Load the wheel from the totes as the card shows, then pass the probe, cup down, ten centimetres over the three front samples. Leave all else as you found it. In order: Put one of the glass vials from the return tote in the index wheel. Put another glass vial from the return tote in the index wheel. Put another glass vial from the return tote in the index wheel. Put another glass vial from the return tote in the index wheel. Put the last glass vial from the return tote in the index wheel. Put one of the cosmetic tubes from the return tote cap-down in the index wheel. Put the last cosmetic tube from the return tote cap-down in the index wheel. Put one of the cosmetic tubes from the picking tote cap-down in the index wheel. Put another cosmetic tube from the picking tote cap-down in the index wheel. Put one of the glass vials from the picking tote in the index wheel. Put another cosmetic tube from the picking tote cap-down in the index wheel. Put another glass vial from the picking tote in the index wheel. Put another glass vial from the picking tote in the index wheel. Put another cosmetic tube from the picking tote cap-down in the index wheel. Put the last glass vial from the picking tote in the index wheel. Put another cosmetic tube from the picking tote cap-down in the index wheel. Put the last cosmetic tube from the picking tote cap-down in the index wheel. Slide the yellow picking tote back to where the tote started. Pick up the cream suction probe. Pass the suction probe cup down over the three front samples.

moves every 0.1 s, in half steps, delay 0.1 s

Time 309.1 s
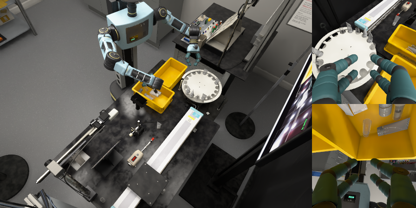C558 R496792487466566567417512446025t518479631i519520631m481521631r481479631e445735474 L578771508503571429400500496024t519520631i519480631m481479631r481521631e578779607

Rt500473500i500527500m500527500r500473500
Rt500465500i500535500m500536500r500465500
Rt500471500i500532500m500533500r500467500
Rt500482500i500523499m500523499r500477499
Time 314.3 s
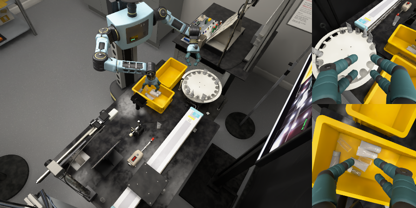C558 R508796473509599512597494478034t518475632i519526631m481529632r481435631e427734472 L578771508503571429400500496024t519520631i519480631m481479631r481521631e578779607

R475492519513462484500t500502499i500498499m500497499r500502500
R472490520512460481500t500506498i500492498m500494498r500508502
R468490524514452476500t500501500i500499500m500497500r500507500
R467488526513450473500r500510499e446516504
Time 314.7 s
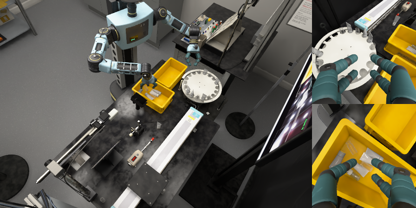C558 R503795477515596523599484502025t518480630i519521630m481523631r481439632e420737471 L578771508503571429400500496024t519520631i519480631m481479631r481521631e578779607

R468490524513454475500r500509499e457510505
R478492516509468482500r500509499e469508504
R488496510r500511500
Rr500511500
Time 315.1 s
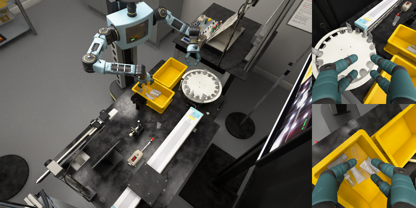C558 R499793481522592534592469525028t518478631i519522631m481522632r481449631e411739472 L578770508503571429400500496024t519520631i519480631m481479631r481521631e578779607

Rr500512500
Rr500511500
R499496502r500511500
R507478499502498501500r500512500
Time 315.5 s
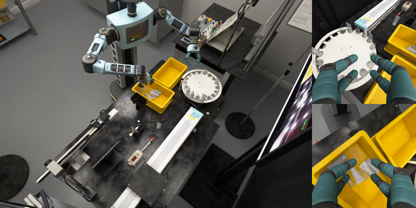C558 R498793481521591534592469525028t518478631i519522631m481522632r481464631e411740472 L578771508503571429400500496024t519520631i519480631m481479631r481521631e578779607

R518452496504494504500r500512500
R533416488509490509500r500511500
R547384483511488514500
R550376485514486516500e606452504
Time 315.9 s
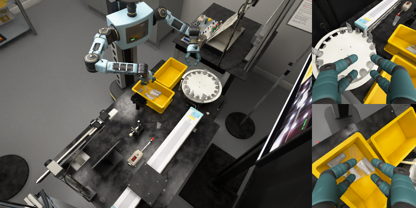C558 R503781479515591539592472528028t518478631i519522631m481522632r481476631e420736471 L578771508503571429400500496024t519520631i519480631m481479631r481521631e578779607

R545384491516482517500e611454511
R533412496518482518500e601464517
R520442501516482517500
R505478507518482518500
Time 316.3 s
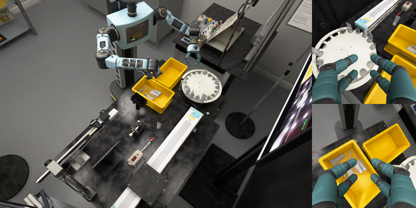C558 R509765477503587548591478535028t518478631i519522631m481522632r481478631e433730473 L579771508503571429400500496024t519520631i519480631m481479631r481521631e578779607

R491512513520482519500
R473554522521480522500
R456592529521480522500
R444622535520480519500e488560487
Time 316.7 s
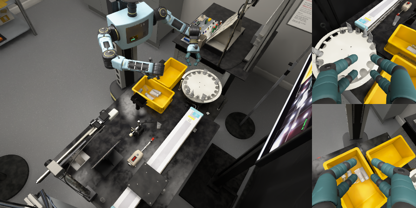C558 R506771481485579559589485544028t518478631i519522631m481522632r481478631e442734474 L579771508503571429400500496024t519520631i519480631m481479631r481521631e578779607

R440636535519484516500e479564487
R450632529514488512500e485564490
R464622522509492509500e490558497
R479604514504496504500e502548501
